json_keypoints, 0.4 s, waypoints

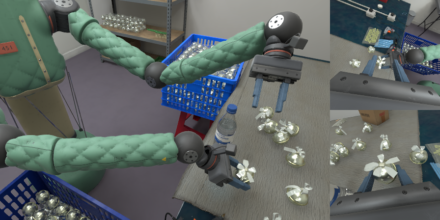R 1075 285 837, 63 55 -54, 66 -76 0, 58. L 1048 341 1065, 33 -66 -68, -89 -46 1, 45. Camera 1159 -129 1380, -55 54 -64, 69 72 1
{"right": {"points": [999.1, 219.1, 901.8, 1049.6, 314.6, 836.4, 1101.0, 255.4, 836.6]}, "left": {"points": [1008.4, 419.8, 1146.3, 1019.3, 326.2, 1065.2, 1077.1, 355.7, 1064.9]}}

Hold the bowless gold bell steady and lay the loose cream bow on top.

{"right": {"points": [998.7, 220.1, 859.5, 1050.0, 314.7, 794.3, 1099.9, 257.1, 794.4]}, "left": {"points": [1007.9, 421.2, 1147.8, 1018.8, 327.6, 1066.8, 1076.6, 357.1, 1066.4]}}
